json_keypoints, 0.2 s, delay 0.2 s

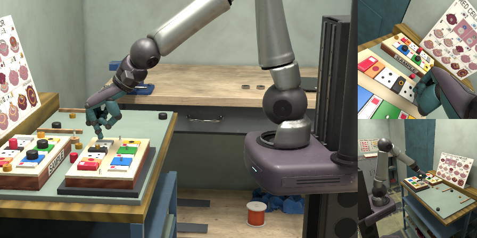R 537 -1 90, 0 0 -100, 98 -21 0, 0, tips 21 45 80, 17 48 125, 6 44 74, -10 40 67, -22 39 60. Base. Camera 510 1387 547, -12 -95 -29, -99 12 0
{"arm": {"points": [536.8, -0.3, 210.1, 527.0, 1.5, 90.1, 546.6, -2.6, 90.1], "thumb": [21.5, 44.5, 80.0], "index": [17.3, 48.4, 124.8], "middle": [6.0, 43.7, 74.2], "ring": [-10.2, 40.0, 66.6], "little": [-22.4, 38.6, 59.9]}, "base": [0.0, 0.0, 0.000]}

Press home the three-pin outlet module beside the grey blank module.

{"arm": {"points": [538.5, 1.1, 188.0, 528.7, 3.1, 68.0, 548.3, -1.0, 68.0], "thumb": [21.8, 44.5, 80.3], "index": [17.3, 48.7, 125.0], "middle": [5.9, 43.4, 74.8], "ring": [-10.3, 40.0, 66.5], "little": [-22.3, 38.8, 60.2]}, "base": [0.0, -0.1, 0.000]}
